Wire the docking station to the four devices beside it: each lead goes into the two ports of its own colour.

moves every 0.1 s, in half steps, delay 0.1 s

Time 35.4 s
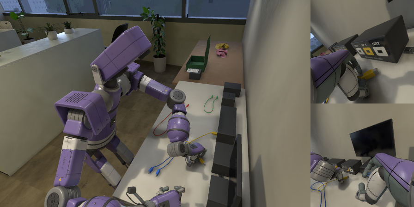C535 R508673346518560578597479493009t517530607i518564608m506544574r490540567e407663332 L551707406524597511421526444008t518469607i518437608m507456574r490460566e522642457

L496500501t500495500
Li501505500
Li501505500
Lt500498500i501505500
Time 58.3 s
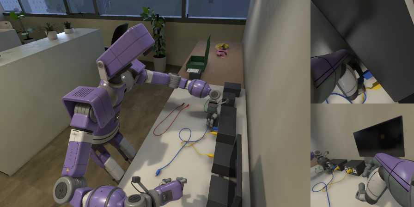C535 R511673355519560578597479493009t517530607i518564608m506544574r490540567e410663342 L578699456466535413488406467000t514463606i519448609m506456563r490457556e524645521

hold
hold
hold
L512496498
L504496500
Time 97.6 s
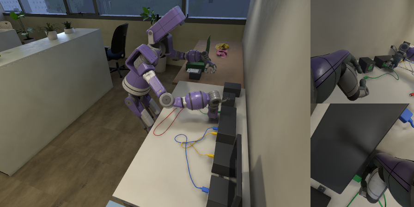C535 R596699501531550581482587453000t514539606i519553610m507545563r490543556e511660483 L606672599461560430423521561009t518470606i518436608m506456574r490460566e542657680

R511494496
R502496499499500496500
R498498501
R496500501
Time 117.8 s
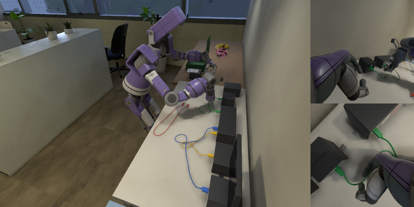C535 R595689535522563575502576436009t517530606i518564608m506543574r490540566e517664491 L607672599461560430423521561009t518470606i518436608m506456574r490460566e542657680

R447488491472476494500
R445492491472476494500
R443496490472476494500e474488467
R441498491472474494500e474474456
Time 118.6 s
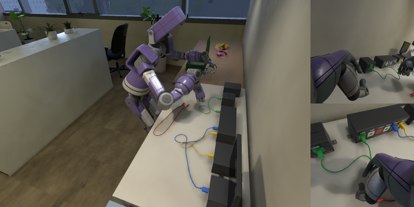C535 R570689529507588547537542417009t517530606i518564608m506543574r490540566e506658477 L607672599461560430423521561009t518470606i518436608m506456574r490460566e542657680

R443508492473474496500
R448512493475474497500
R450514494475474497500
R455516494474474495500
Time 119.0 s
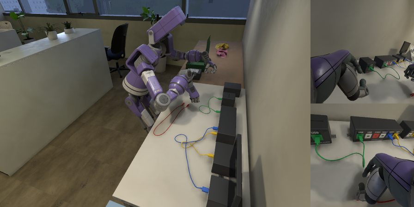C535 R559692527502595531553525419009t517530606i518564608m506543574r490540566e501657474 L607672599461560430423521561009t518470606i518436608m506456574r490460566e542657680

R457516493474474495500
R462516496476474494500
R469516497477474496500
R476516499479476495500
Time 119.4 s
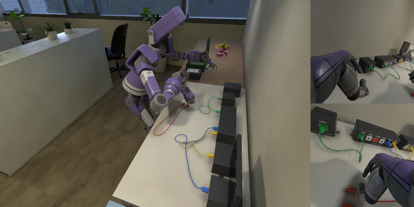C535 R552695525502599516567511426009t517530606i518564608m506543574r490540566e497657472 L607672599461560430423521561009t518470606i518436608m506456574r490460566e542657680

R482516498481480497500e493494494
R487518499486482497500
R491518499490486497500
R494514500495492498500
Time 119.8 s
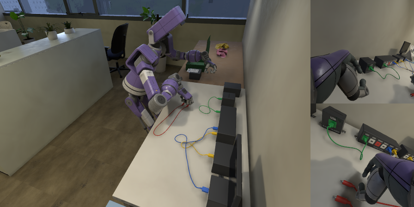C535 R549699525503600505576501435009t517530606i518564608m506543574r490540566e495656471 L607672599461560430423521561009t518470606i518436608m506456574r490460566e542657680

hold
hold
hold
R505526507500502500500
R507548512500504500500
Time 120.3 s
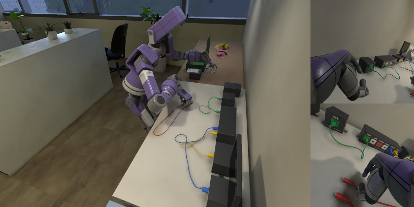C535 R549701525504600504577500436009t517530606i518564608m506543574r490540566e494657471 L607672599461560430423521561009t518470606i518436608m506456574r490460566e542657680

R504548511
R502530506
R500514500
R500506500
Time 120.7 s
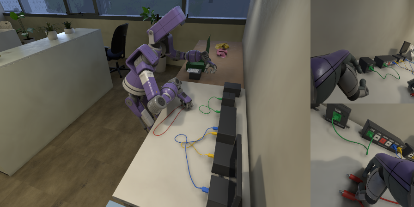C535 R549708527504600504576500435009t517530606i518564608m506543574r490540566e494660474 L607672599461560430423521561009t518470606i518436608m506456574r490460566e542657680

hold
hold
Rt500501500i500499500
Rt501505500i501495500
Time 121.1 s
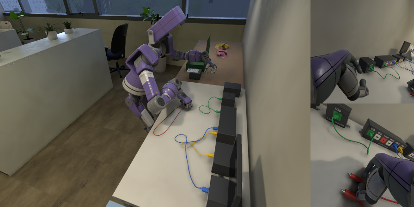C535 R549708527503600505576500435009t517530606i518564608m506543574r490540566e494660474 L607672599461560430423521561009t518470606i518436608m506456574r490460566e542657680

hold
Ri501495500
Rt500502500i500495500
Ri500495500
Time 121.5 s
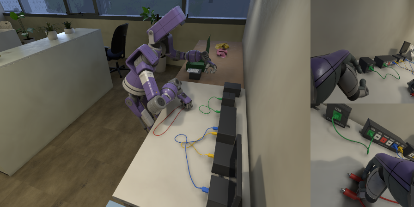C535 R549708527503600505576500435001t518535606i519558608m506543574r490540566e494660474 L607672599461560430423521561009t518470606i518436608m506456574r490460566e542657680

Rt500502500i501495500
Rt500502500i501495500
Rt500501500i500499500
Rt501505497i501494496m500500499r500500499
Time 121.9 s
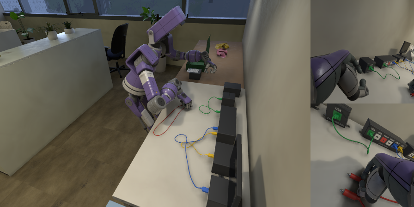C535 R549708527504600504576500435000t517536607i519553609m506543574r490540566e494660474 L607672599461560430423521561009t518470606i518436608m506456574r490460566e542657680

Rt502513492i503487491m500500497r500500497
Rt503519488i504482487
Rm500500497r500500497
Rm500500497r500500497
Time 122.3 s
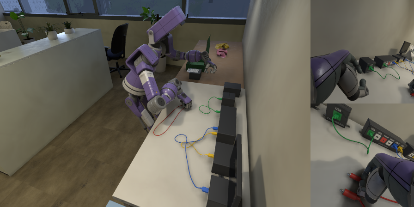C535 R549708527504600504576500435000t517537606i519552607m507543572r490540563e494660474 L607672599461560430423521561009t518470606i518436608m506456574r490460566e542657680

Rt503519488m500500497
Rm500500497r500501497
Rm500500497
Ri504483487m500500497r500501497
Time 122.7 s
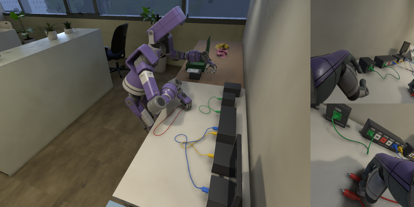C535 R549708527504600504576500435000t517537606i519552608m507543568r490541559e494660474 L607672599461560430423521561009t518470606i518436608m506456574r490460566e542657680

hold
Rm500500497r500501498
R504482494503506501500
R507458484508512503500e508478486
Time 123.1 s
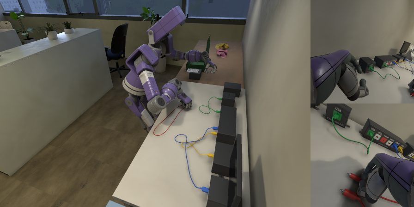C535 R550707526503600505575501434000t517537606i519552608m507544564r490542557e494660473 L607672599461560430423521561009t518470606i518436608m506456574r490460566e542657680

R512452476517520504500m500501499r500501499e503472481
R514466471521526505500
R515476468524530506500
R517480466524530506500
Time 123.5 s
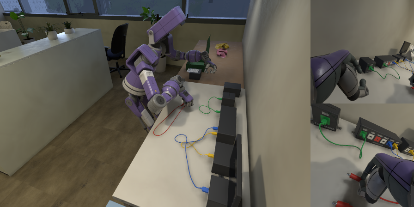C535 R552699521502598518562513423000t517537606i519552608m507544563r490543556e493655470 L607672599461560430423521561009t518470606i518436608m506456574r490460566e542657680

R520484462524530506500
R521488460522530506500
R524488456524530506500
R523490454524530506500
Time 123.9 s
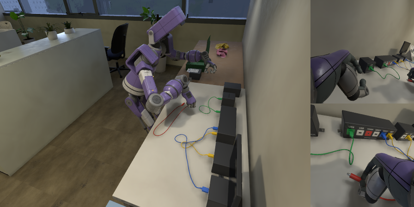C535 R556696515503595532546527415000t517537606i519552608m507544563r490543556e490652467 L607672599461560430423521561009t518470606i518436608m506456574r490460566e542657680

R525494454524530506500
R527496453524530506500
R528498450524530506500e494486491
R528500450522530506500e497488493
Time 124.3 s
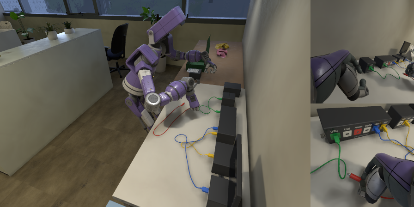C535 R562695506508588547526544414000t517537606i519552608m507544563r490543556e487649465 L607672599461560430423521561009t518470606i518436608m506456574r490460566e542657680

R530500452524530506500e501492497
R529504454524530506500
R528506457522530506500
R530508456522532506500
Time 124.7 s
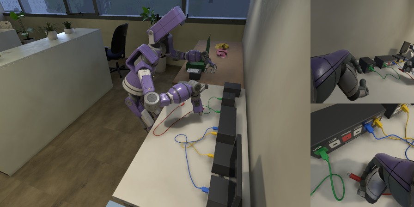C535 R569695495516578560502561421000t517537606i519552608m507544563r490543556e488649465 L607672599461560430423521561009t518470606i518436608m506456574r490460566e542657680

R529508459523530504500
R528510461523530504500
R527510466522530506500
R529510469522530506500
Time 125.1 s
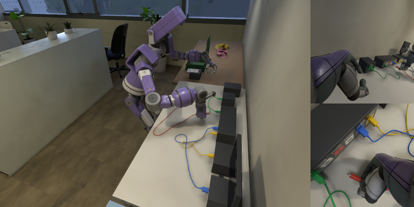C535 R574697488526569567485572432000t517537606i519552608m507544563r490543556e491650466 L607672599461560430423521561009t518470606i518436608m506456574r490460566e542657680

R532514472519524503500
R537518473514518503500
R529514482
hold
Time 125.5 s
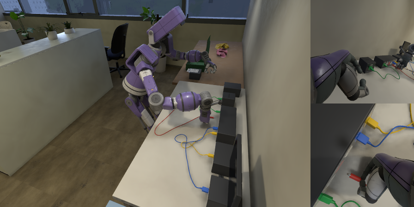C535 R582699482535561571473579445000t517537606i519552608m507544563r490543556e497652469 L607672599461560430423521561009t518470606i518436608m506456574r490460566e542657680

hold
hold
R499500498
R501500497500502500500
